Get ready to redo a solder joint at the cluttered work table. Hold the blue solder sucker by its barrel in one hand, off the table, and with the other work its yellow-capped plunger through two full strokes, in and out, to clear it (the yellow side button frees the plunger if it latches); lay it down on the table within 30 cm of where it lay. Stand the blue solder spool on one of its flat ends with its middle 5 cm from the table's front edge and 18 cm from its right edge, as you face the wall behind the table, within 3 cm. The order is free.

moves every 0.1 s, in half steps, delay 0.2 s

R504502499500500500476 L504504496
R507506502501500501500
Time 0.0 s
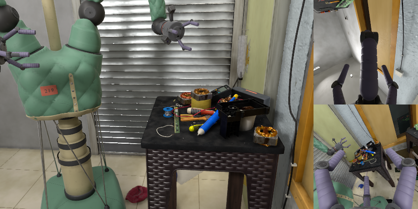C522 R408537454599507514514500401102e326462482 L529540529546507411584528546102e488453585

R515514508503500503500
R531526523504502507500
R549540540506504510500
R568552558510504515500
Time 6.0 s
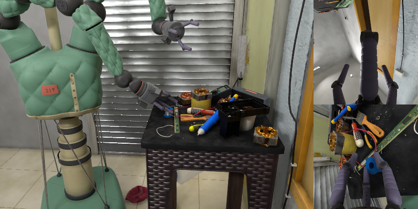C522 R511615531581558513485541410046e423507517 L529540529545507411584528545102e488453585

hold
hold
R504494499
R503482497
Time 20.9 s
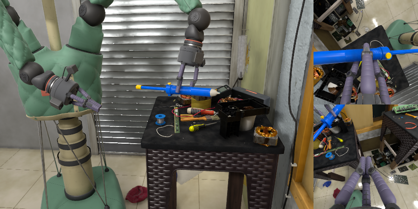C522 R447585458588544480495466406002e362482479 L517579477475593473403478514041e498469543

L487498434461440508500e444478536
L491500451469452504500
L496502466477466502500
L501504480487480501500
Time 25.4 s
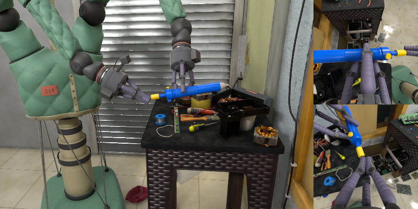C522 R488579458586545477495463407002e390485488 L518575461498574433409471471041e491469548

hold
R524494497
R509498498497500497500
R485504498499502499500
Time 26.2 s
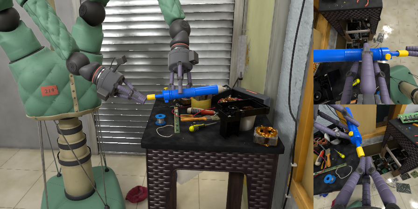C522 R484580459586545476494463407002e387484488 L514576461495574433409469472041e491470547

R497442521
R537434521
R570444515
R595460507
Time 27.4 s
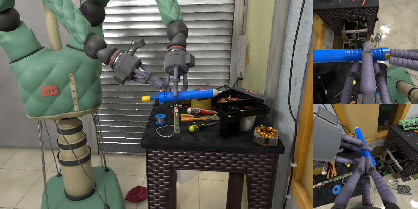C522 R499568462585546475492463408002e395480494 L512578460493574433410467473041e490471546

hold
hold
hold
R504532499
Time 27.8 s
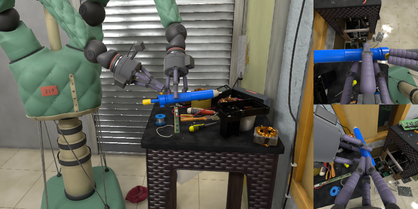C522 R499570461586545474492462408002e396482493 L512580460496575434409470471041e490471546

R504540499
R504544499
R504548502
R504544502
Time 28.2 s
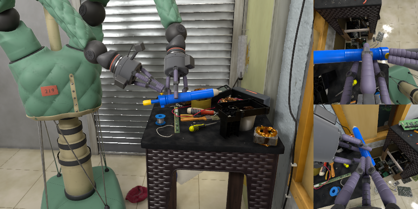C522 R499571461586544474492462408002e396482493 L512580460496575434409470471041e490471546

hold
hold
hold
R504526504503498506500
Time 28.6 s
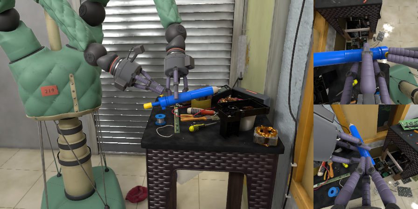C522 R499572460586544474491462408002e396484493 L512580460497575434409471471041e490472546

R501512504503496506500
R494490505503492506500
R483476505503492506500
R453486502503494506500
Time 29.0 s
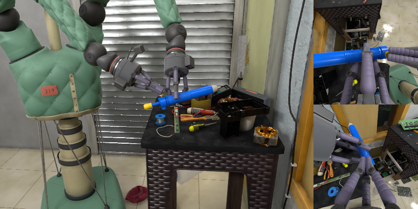C522 R499572460586544474492462408002e396483493 L512580460496575434409471472041e490471546

R425504494
R401528489
R397546484500498500500
R419560478
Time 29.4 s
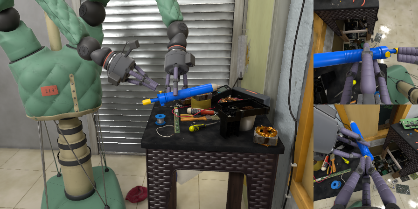C522 R492569461585547477496462407002e390478492 L511578460493574433410467473041e490470547

R450570475
R482566476
R501554480
R506532486
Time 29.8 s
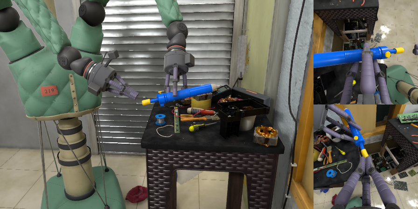C522 R477577458586547478497462407002e383480486 L511578460493574433410467473041e490470547

hold
hold
hold
hold
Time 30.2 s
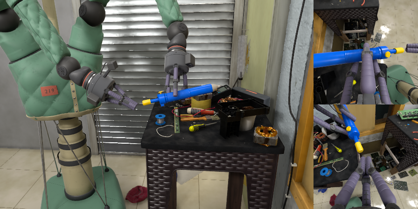C522 R477583456586547478497462407002e383485484 L511578460493574433410467473041e490470547

R513506494501498499500
R523508493503496497500
R533502492504496496500
R540494494
R547482496
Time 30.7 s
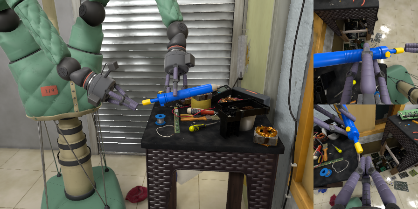C522 R478584456586547479497463407002e384486483 L511578460493574433410467473041e490470547

R554474497
R561468499
R567464500
R565464501
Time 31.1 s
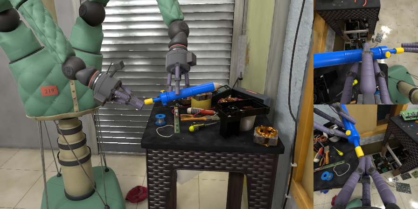C522 R483582455586547480498465407002e387486484 L514577460494574433410468472041e491470547

R565462504
R563464505
R561466505
R555470502
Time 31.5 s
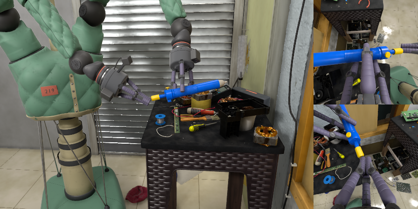C522 R489579456585549480498465406002e390485486 L517575461497573432410469470041e491469548

hold
R543484497
hold
hold
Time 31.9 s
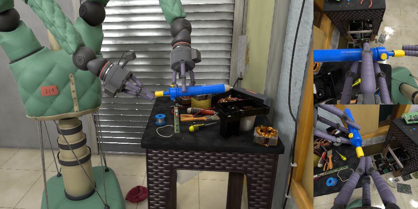C522 R491576457585548481498465406002e391484487 L518575461499573432410470469043e490469548

hold
R529492496
R513496499
R487502501
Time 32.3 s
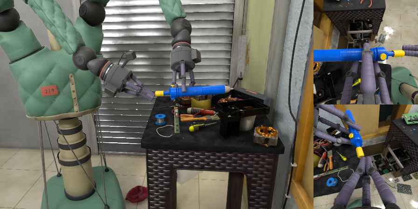C522 R492576457586548481498465406002e391484488 L518575461499573432410470469042e490470548

R463506504
R452502506499500499500
R448490511501502501500
R469464517504506507500
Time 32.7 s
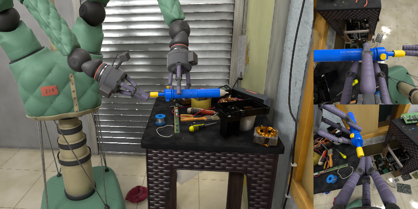C522 R486577458586547480498465406002e388483487 L514577461494574433410467472042e491470547

R496446522505510512500
R536438519505510512500
R567448515504508510500
R592466504
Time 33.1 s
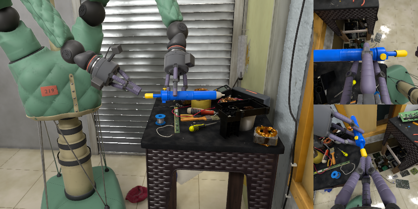C522 R481570461584550478495466406002e384476490 L511578460493574433410467473042e490470547

R602480497
R591498491501500501500e533498513
R569514490
R542530490
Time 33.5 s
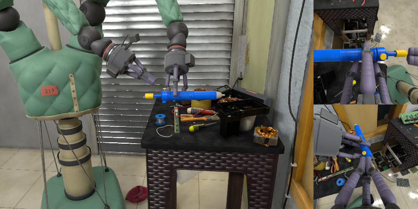C522 R495564463581553476494467406002e390474495 L511578460493574433410467473042e490470547

R520542493
R507550499
R503556503
R504562507
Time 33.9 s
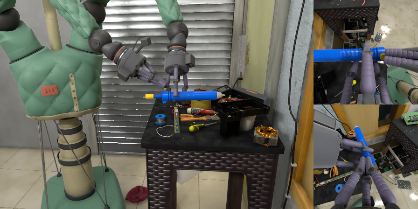C522 R501568462581553476494467406002e397478495 L512578460494574433410467472042e490470546

R504564510
R505556509
hold
hold
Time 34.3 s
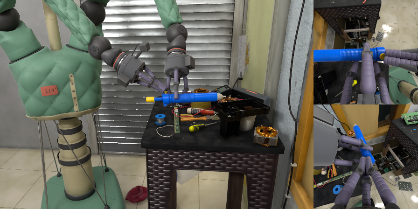C522 R501572462583551476493466406002e397481494 L512580460496575434409470472042e490472546

hold
R504530504
R503514503
R503490500
R504472499
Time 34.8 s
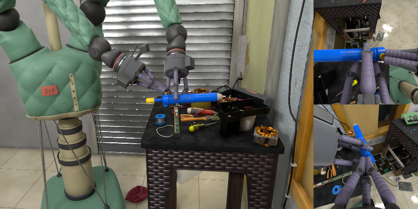C522 R501572462583551476493466406002e397482494 L512581460496575434409470472042e490472546

R514474495
R523482493
R523504493
R517524495
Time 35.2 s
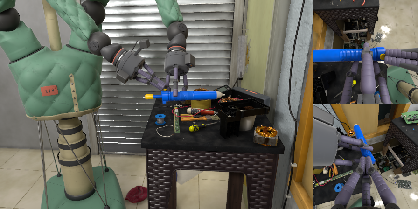C522 R500568462581553476494467406002e396479495 L512578460493574433410467473042e490470547

R513540499
R510540499
R504500496 L503500497500500500500
L503494497500500503500
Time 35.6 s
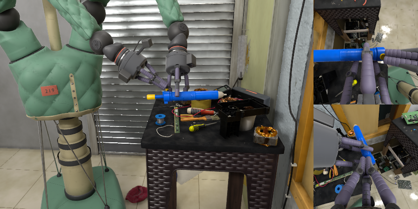C522 R502569462581553476494467406002e397480495 L513579460495574433410468472042e490471546

R506494497
hold
L506502497
R506502495
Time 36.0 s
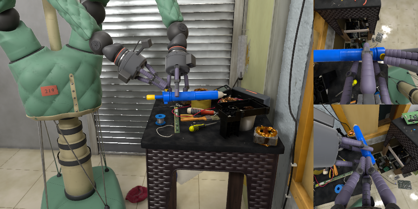C522 R502569462581553477494467406002e397479495 L513578460495574433410468471042e490471546

R506496495501498499500
R507492493503496497500
R515492492
R519500494
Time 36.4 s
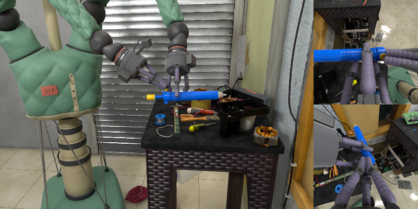C522 R502568461582553477495467406002e397479495 L513578460494574433410468472042e491471546

R517510492
R514520495
R509532498
R507544502
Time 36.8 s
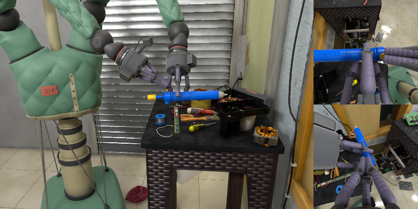C522 R503568461582553479496468405002e398479494 L513578460495574433410468471042e491471546

R505556503
R505564506
R505568509
R506566510
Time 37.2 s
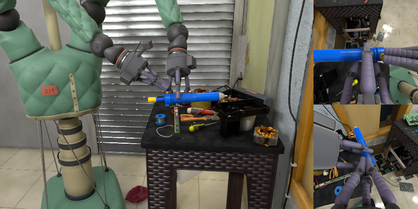C522 R503570461583551478495468405002e398481494 L514580460497575434409470470042e491472546

hold
hold
hold
hold
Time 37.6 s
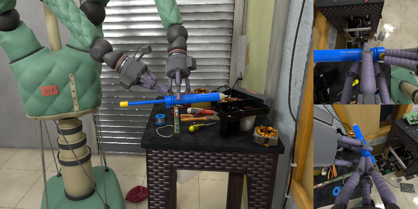C522 R503573461584550478494468406002e398484493 L514581460498575434409472470042e490472546

R508534506
R504520504
R499496501503498506500
R487474498
R463466498
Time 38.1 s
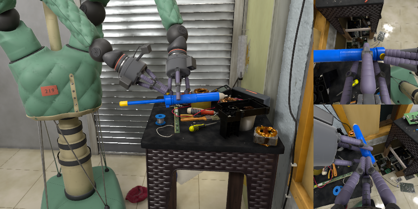C522 R502572461583551478495468405002e398483493 L514581460497575434409471470042e490472546

R433468500501498501500
R402480499
R383500498
R371514497
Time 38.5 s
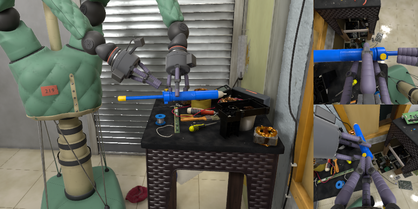C522 R495567462583552479496468405002e393477493 L513578460494574433410467472042e491470546

R367520498
R367522498
R373528496
R401544489
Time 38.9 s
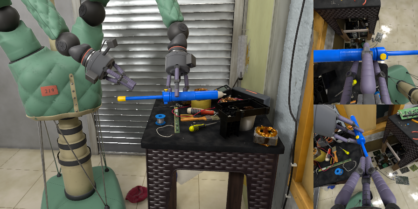C522 R473568462583552479496468405002e380471491 L513578460494574433410468472042e491471546

R433558482
R466562480
R487552482
R498534489
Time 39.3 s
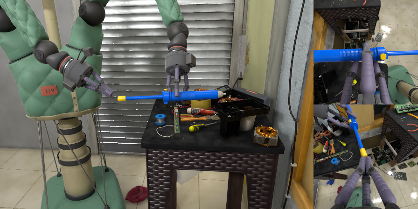C522 R457575460583552480496468405002e369471487 L513578460494574433410468472042e491471546

hold
hold
hold
R510504496497500500500
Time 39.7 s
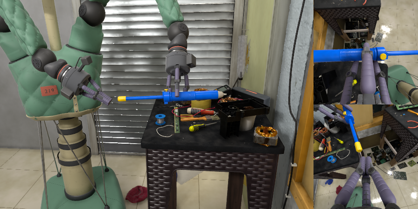C522 R456580459583552479496468405002e368475484 L513578460494574433410468472042e491471546

R517504495493500501500
R529504496490500501500
R536502495489500502500
R549500491
R561498491494500500500e516486509
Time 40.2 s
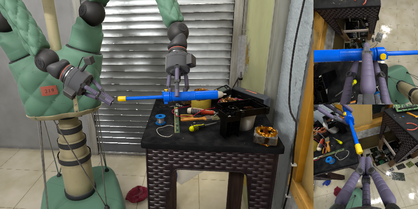C522 R459580459583551477496465406002e370476485 L513578460494574433410468472042e491471546

R579494489e526490511
R597492489499500499500
R607490488
R614488489
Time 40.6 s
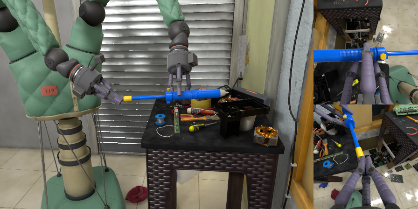C522 R467579458582551476496462408002e376477486 L515578460496574433410469471042e491471547

R617486490
R617484490
R607482490 L472514496
R595484493
